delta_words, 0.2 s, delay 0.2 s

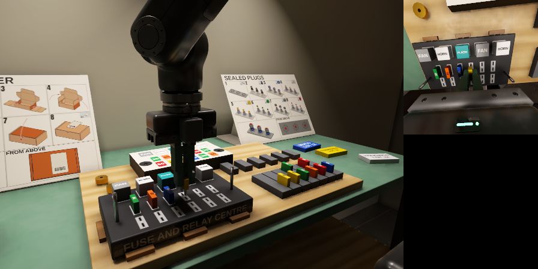R -33 181 397, 0 100 0, 87 0 49, 8. Camera 270, 0 25 97, 100 0 0

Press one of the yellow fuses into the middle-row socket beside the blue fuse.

R right 1 away 1 tipaway 0 close 8
